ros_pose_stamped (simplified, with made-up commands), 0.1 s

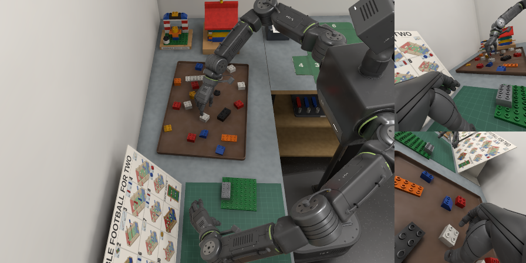R 504 -274 53, 0 0 -100, 70 72 0, 32, tips 13 8 105, 13 70 106, 5 37 62, -9 34 55, -18 33 50. L 570 195 66, -28 -51 -81, -56 78 -30, 81, tips 13 10 103, 18 -89 104, 3 -90 105, -11 -90 102, -24 -88 86. Base. Camera 626 634 1093, -5 -61 -79, -99 14 -5
right_pose: {position: {x: 0.5037, y: -0.2740, z: 0.0529}, orientation: {x: 0.376, y: 0.927, z: 0.001, w: 0.000}}
right_gripper: {position: 0.0321}
right_thumb: {thumb_x: 0.0128, thumb_y: 0.0084, thumb_z: 0.1046}
right_index: {index_x: 0.0126, index_y: 0.0696, index_z: 0.1055}
right_middle: {middle_x: 0.0051, middle_y: 0.0366, middle_z: 0.0620}
right_ring: {ring_x: -0.0086, ring_y: 0.0343, ring_z: 0.0550}
right_little: {little_x: -0.0182, little_y: 0.0330, little_z: 0.0499}
left_pose: {position: {x: 0.5699, y: 0.1946, z: 0.0664}, orientation: {x: 0.253, y: -0.918, z: 0.220, w: 0.213}}
left_gripper: {position: 0.0806}
left_thumb: {thumb_x: 0.0126, thumb_y: 0.0104, thumb_z: 0.1033}
left_index: {index_x: 0.0177, index_y: -0.0891, index_z: 0.1042}
left_middle: {middle_x: 0.0033, middle_y: -0.0895, middle_z: 0.1052}
left_ring: {ring_x: -0.0105, ring_y: -0.0901, ring_z: 0.1021}
left_little: {little_x: -0.0236, little_y: -0.0879, little_z: 0.0857}
base: {forward: 0.0000, left: 0.0000, turn_left: 0.000}

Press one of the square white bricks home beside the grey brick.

right_pose: {position: {x: 0.5127, y: -0.2646, z: 0.0301}, orientation: {x: 0.376, y: 0.927, z: 0.001, w: 0.000}}
right_gripper: {position: 0.0264}
right_thumb: {thumb_x: 0.0128, thumb_y: 0.0126, thumb_z: 0.1046}
right_index: {index_x: 0.0126, index_y: 0.0663, index_z: 0.1055}
right_middle: {middle_x: 0.0051, middle_y: 0.0366, middle_z: 0.0621}
right_ring: {ring_x: -0.0086, ring_y: 0.0343, ring_z: 0.0552}
right_little: {little_x: -0.0178, little_y: 0.0331, little_z: 0.0491}
left_pose: {position: {x: 0.5700, y: 0.1947, z: 0.0662}, orientation: {x: 0.253, y: -0.918, z: 0.220, w: 0.213}}
left_thumb: {thumb_x: 0.0127, thumb_y: 0.0104, thumb_z: 0.1033}
left_index: {index_x: 0.0177, index_y: -0.0890, index_z: 0.1043}
base: {forward: -0.0001, left: 0.0002, turn_left: 0.000}
